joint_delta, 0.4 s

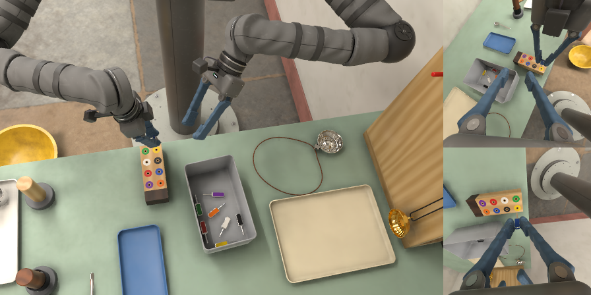R joints 62 33 -69 113 -139 109 116, 446 -49 121, -3 25 -97, -98 -22 -3, 12. L joints 72 50 -82 142 -163 82 8, 451 61 206, 56 -43 -71, -80 -50 -33, 40. Camera 880 75 1064, -40 5 -91, -1 100 7

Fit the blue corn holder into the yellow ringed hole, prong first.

R482500492494488482501488
